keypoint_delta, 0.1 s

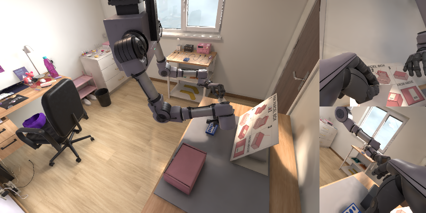R 286 681 701, 1 91 42, 16 -42 89, 96, tips 15 -12 123, 26 105 124, 5 106 125, -16 107 122, -40 102 103. L 376 667 879, 16 50 -85, -59 74 32, 0, tips 15 -38 123, 21 -49 125, 5 -52 124, -12 -43 56, -28 -40 51. Base. Camera 865, -5 63 77, 100 8 0

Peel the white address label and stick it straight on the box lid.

R500500500500500500501500500t500501500i500499500m500500500r500500500l500500500 L500500500498503502503496499t500494498i500506498m500501500r500500500l500501501 B499499499
